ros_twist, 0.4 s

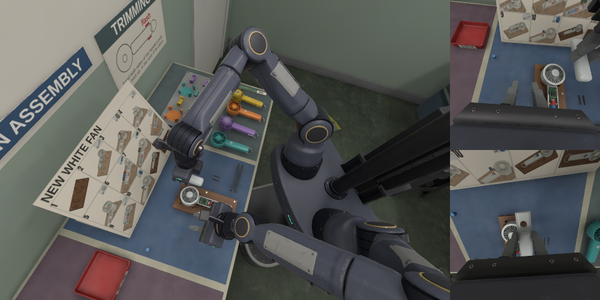R 512 -153 115, 2 3 -100, -54 -84 -3, 29. L 514 -7 100, 53 -34 -78, -54 -84 0, 28. Base. Camera 537 106 773, -23 -44 -87, -96 27 12

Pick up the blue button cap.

right_twist: {linear: {x: -0.002, y: 0.005, z: -0.002}, angular: {x: 0.00, y: 0.00, z: 0.00}}
right_gripper: {position: 0.025}
left_twist: {linear: {x: 0.220, y: 0.048, z: -0.026}, angular: {x: -0.06, y: -0.12, z: 0.01}}
left_gripper: {position: 0.028}
cmd_vel: {linear: {x: 0.000, y: 0.000}, angular: {z: 0.000}}
